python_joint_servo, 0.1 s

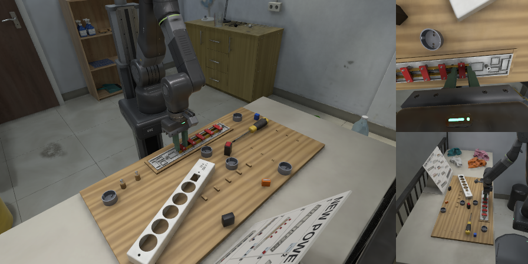R joints -4 33 113 0 35 -6, 419 -39 44, 0 0 -100, 17 -99 0, 24. Torso joints 424. Base. Camera 1012 -306 556, -71 41 -58, 52 86 -3
arm.servo_j([-0.074, 0.573, 1.965, 0.001, 0.603, -0.099])
arm.gripper.move(0.024)
torso.move(0.424)
base.move(0.000, 0.000, 0.000)

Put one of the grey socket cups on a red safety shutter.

arm.servo_j([-0.083, 0.543, 1.960, 0.000, 0.639, -0.112])
arm.gripper.move(0.030)
